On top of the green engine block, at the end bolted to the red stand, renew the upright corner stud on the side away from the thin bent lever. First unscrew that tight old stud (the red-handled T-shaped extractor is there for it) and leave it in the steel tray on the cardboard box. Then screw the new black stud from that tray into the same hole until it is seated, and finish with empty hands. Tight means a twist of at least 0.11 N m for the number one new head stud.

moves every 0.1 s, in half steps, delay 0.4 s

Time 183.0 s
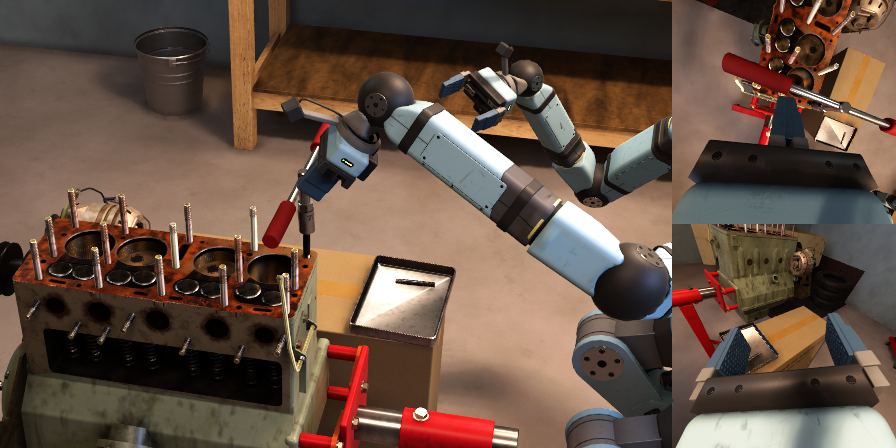C534 R560766745421507439441466573094e650843799 L491716596443582501502500600000e595721547

L456526628
L462544600
L481554557
L507558522
L553538503500500498500
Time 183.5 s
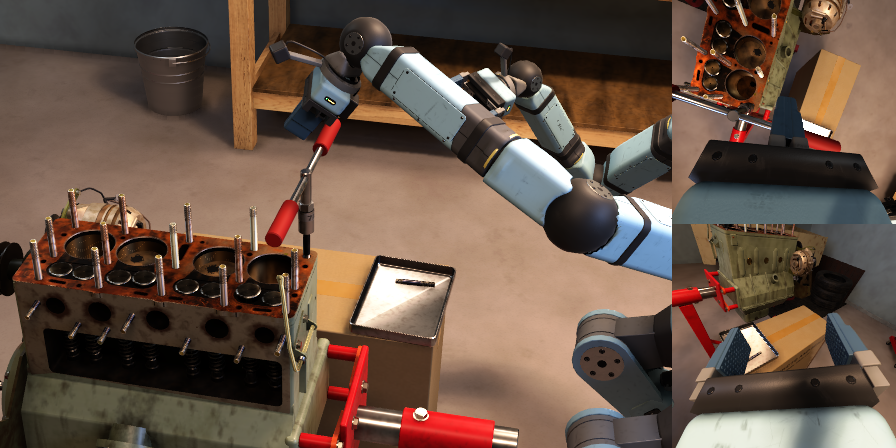C534 R560766745421507439440467573094e650843800 L482718634443582501502500600000e582715575

L593514498e531490435
L619500479501500496500e545486416
L629502452500500492500e555496399
L627504415500500490500e564508387
L613502387500500492500
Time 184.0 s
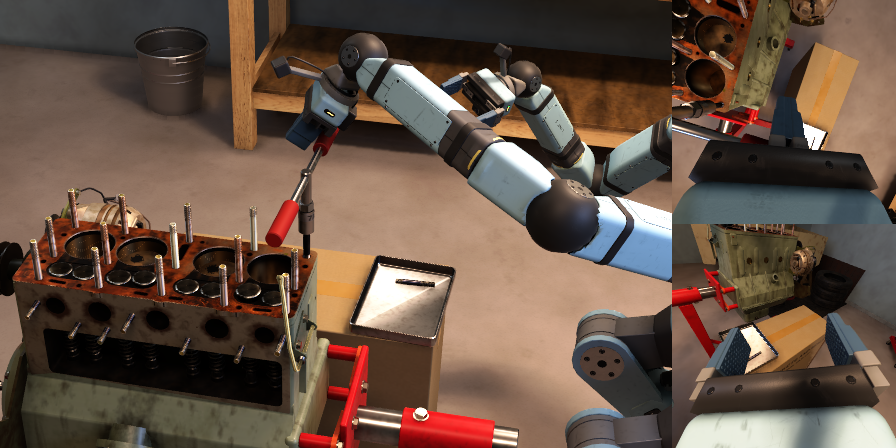C534 R560766745421507439440467573094e650844800 L490729642443582501501500600000e582717571

L577502363
L542504345
L498504338e558544421
L459504342500498498500e540536447
L420504352500494500500e513524478
